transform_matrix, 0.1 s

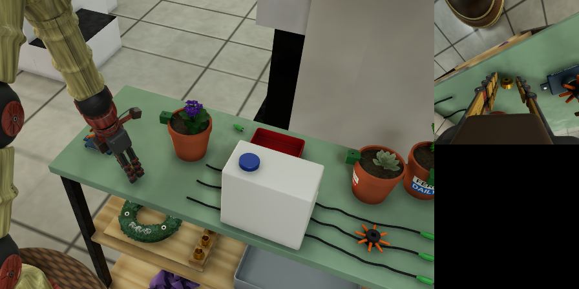R 511 137 31, 18 -6 -98, 29 96 -1, 46. Base. Camera -65 -453 914, 62 34 -70, 49 -87 1
matrix: -0.938 0.294 0.181 0.511 0.287 0.956 -0.064 0.137 -0.192 -0.009 -0.981 0.031; gripper: 0.046
base: 0.000 0.000 0.000

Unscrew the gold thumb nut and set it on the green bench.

matrix: -0.945 0.295 0.138 0.512 0.292 0.955 -0.041 0.138 -0.144 0.001 -0.990 0.032
